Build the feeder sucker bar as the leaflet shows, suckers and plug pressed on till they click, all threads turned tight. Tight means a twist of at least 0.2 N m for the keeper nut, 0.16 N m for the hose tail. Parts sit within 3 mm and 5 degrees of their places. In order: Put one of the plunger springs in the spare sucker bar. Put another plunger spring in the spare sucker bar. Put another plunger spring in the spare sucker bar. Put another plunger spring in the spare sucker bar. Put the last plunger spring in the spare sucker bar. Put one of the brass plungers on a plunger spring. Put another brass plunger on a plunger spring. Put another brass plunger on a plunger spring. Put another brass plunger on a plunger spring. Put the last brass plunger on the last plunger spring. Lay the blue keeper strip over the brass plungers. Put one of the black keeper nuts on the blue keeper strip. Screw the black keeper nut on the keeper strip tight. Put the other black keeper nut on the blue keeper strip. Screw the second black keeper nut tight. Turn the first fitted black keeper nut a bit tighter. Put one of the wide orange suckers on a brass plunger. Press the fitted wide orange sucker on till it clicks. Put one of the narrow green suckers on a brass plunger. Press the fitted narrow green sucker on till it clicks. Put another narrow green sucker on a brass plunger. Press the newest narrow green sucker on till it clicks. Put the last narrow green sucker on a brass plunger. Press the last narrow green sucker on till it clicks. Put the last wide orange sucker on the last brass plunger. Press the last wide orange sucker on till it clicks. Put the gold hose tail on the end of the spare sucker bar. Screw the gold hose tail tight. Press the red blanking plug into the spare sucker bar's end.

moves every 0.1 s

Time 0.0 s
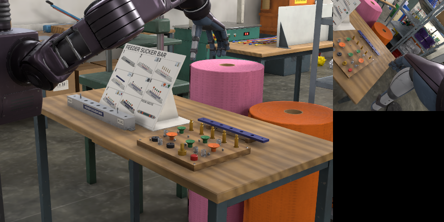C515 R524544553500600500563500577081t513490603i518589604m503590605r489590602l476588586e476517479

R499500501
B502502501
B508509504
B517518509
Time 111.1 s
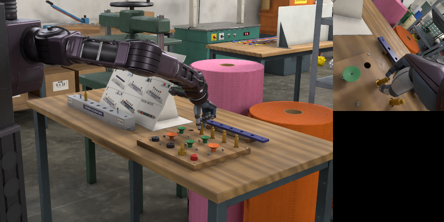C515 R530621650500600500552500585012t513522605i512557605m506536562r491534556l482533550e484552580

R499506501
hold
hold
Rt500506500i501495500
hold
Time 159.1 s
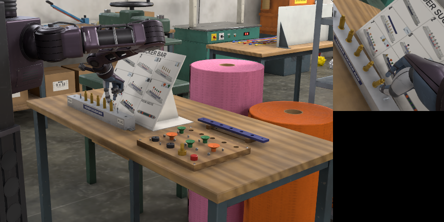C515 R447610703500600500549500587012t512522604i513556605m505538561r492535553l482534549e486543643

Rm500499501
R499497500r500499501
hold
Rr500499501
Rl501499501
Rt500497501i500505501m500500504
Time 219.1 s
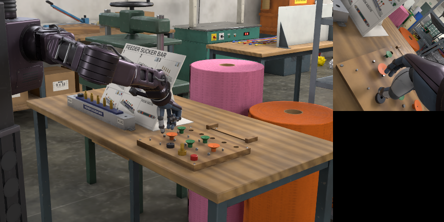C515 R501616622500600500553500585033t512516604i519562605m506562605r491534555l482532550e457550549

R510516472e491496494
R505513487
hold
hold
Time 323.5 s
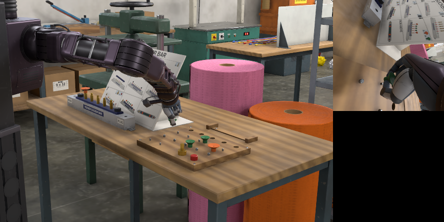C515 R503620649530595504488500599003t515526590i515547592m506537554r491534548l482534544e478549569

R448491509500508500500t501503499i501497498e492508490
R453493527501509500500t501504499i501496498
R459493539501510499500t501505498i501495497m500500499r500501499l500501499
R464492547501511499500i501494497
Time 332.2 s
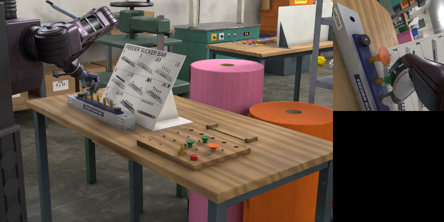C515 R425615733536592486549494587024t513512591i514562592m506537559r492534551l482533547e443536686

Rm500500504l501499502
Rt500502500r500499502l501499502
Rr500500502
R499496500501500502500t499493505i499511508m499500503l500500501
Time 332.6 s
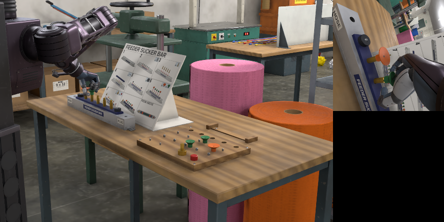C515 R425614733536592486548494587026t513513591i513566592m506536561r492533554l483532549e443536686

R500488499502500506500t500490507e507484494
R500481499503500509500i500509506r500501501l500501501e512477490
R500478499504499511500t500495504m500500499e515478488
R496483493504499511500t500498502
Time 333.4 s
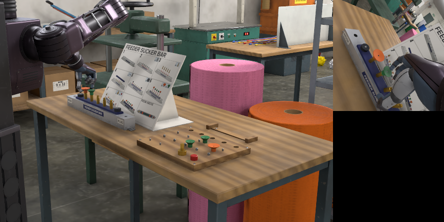C515 R420607726512599495548499588042t513502599i513577599m505536562r492534555l482533550e453528679

R495510493
R497512498500500502500
R499514499
R500515499
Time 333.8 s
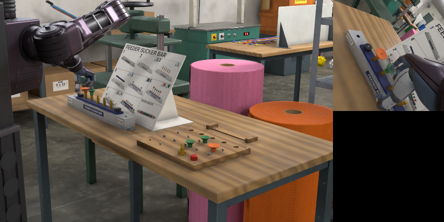C515 R418609725508600498549497587043t513502599i511580597m505536562r492534555l482533550e455530678

R501516500i502496503
R501516500
Ri503494504
R501515499
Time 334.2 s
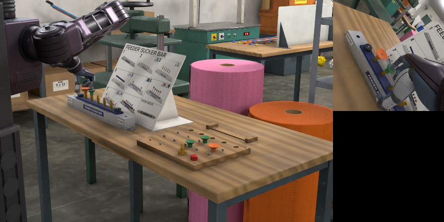C515 R418609725509600500549495587043t513502599i511580597m505536562r492534555l482533550e454531679

Ri504493505
Ri504492505
R501513499i504491505
R501503499i504490504e500496499
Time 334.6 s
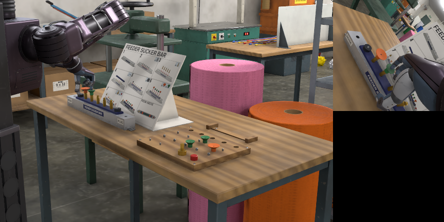C515 R418609725510600501549495587043t513502599i512580599m505536562r492534555l482533550e454531679

R501490499e502486495
R503470499i503490502e504475489
R506455495t500502497i499495495e509467482
R520463482498500499500t500511492i498494490e516465474
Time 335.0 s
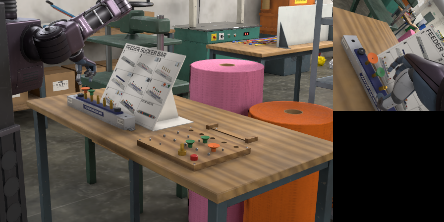C515 R420597723508600496549499587036t513504597i515568599m505536562r492534555l482533550e456522675

R535483470i498496490e523472468
R546500463498500498500t500502500i499504501e531485464
R547507462498501498500t500497499i500502498e535497463
R546510463498501498500t500502498i500499498
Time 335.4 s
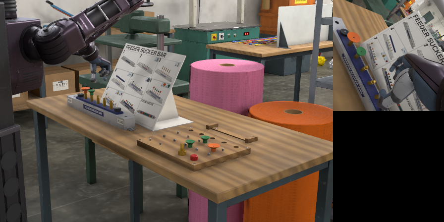C515 R438597709510599494549500587030t513509593i513568594m505536562r492534555l482533550e468515661

R545511464498501497500
R544510463
R544511461499501497500
R543511460498501497500e530520444
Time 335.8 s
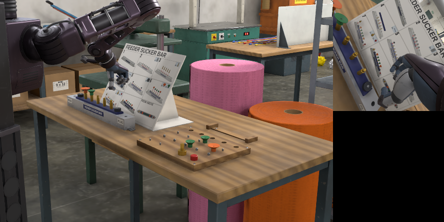C515 R457601694513599493550500587025t513514591i513565591m505536562r492534555l482533550e482520642

R542511459498501497500e529531434
R540511458498500497500e523541427
R539511456498501496500e516547420
R537511455498501496500e505547417
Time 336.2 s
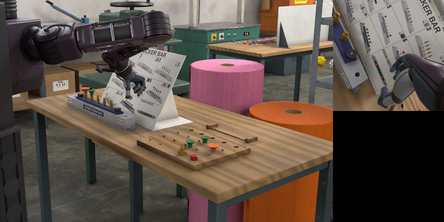C515 R473605677517598490550500586025t513514591i513565591m505536562r492534555l482533550e491534614

R536511454498501497500e493545418
R535511453498501497500
R534510452498501497500e474531426
R533510451498501497500e468522432
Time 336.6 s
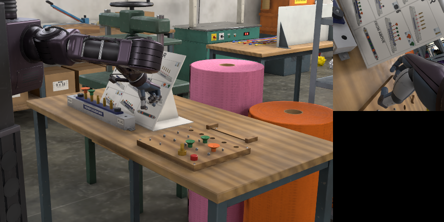C515 R488610658521597488551500586025t513514591i513565591m505536562r492534555l482533550e485550582

R533511450498501497500
R534511451498501497500
R534511452499501497500
R535511453
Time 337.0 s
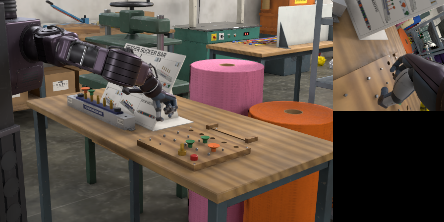C515 R502614638524596486552500585025t513514591i513565591m505536562r492534555l482533550e471554561

R535511454499500498500e473499475
R537512456e479497481
R536514460e489496491
R529516469
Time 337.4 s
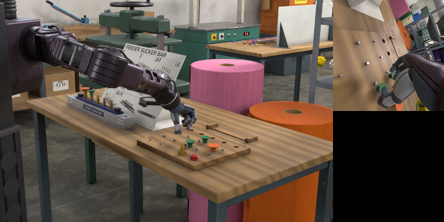C515 R516619620525596485552500585025t513514591i513565591m505536562r492534555l482533550e462553553

R519517480
R508511492
R502504499
R499500501
hold
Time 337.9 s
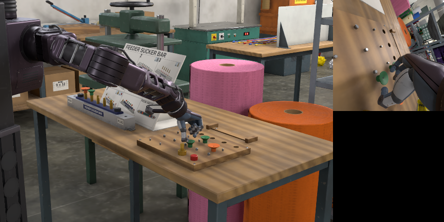C515 R520623616525596485552500585025t513514591i513565591m505536562r492534555l482533550e463552554

hold
hold
R500500502
R500500503
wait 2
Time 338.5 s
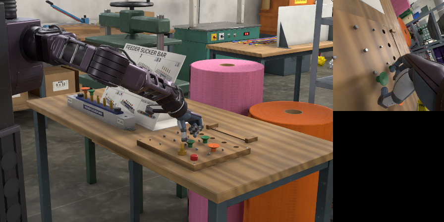C515 R520623617525596485552500585025t513514591i513565591m505536562r492534555l482533550e463552554

hold
R499504503
R499508504
R500511503
R500512502
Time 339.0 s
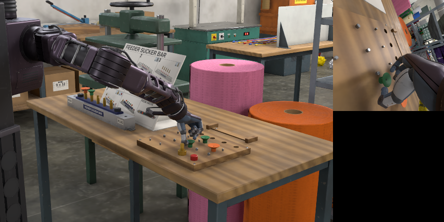C515 R520626617525596485552500585025t513514591i513565591m505536562r492534555l482533550e464554555

R499510501
R499508501
hold
hold
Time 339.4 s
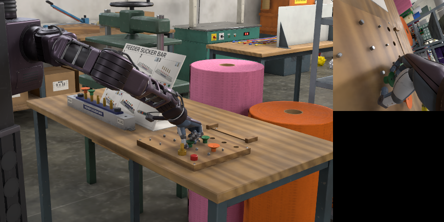C515 R520629618525596485552500585025t513514591i513565591m505536562r492534555l482533550e465555556

hold
Rt501504500i501495500
hold
Ri501495500
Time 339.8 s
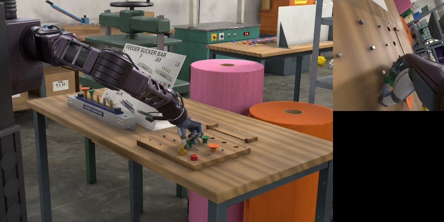C515 R520629618525596485552500585022t513515591i514563592m505536562r492534555l482533550e465555556

Ri500495500
Rt500501500i500495500
Rt500502500i500495500
Rt500504500i500495500
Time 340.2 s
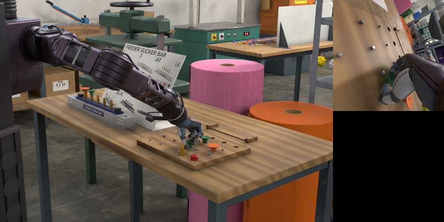C515 R520629618525596485552500585015t514518591i514556592m505536562r492534555l482533550e465555556

Rt501504500i501495500
Rt501504500i501495500
Rt501504500i501495500
Ri500495500
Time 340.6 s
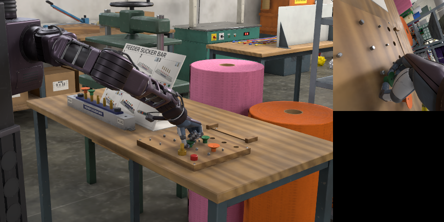C515 R520629618525596485552500585008t515523591i515551592m505536562r492534555l482533550e465555556

Rt500504500i500495500
Rt500499500i500499500
Rt500501498i501498498
Rt500504497i501496497m500500498r500500498l500500498
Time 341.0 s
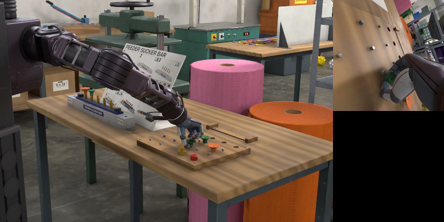C515 R520629618525596485552500585006t515524591i515549592m505536562r492534555l482533550e465555556

Rt500507497i501494497m500500497
Rt500506498r500500497l501500498
Rm500500497l501500498
Rt500502500i500497499r500500498
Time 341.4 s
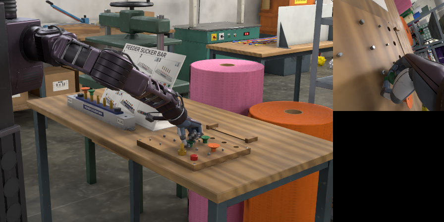C515 R520629618525596485552500585003t514526590i516547591m505536558r492534552l483533547e465555556

Ri500498500m500500497r500500498l500500498
Rm500501498r500500498
R499498501r500501498l500501499
R497489504
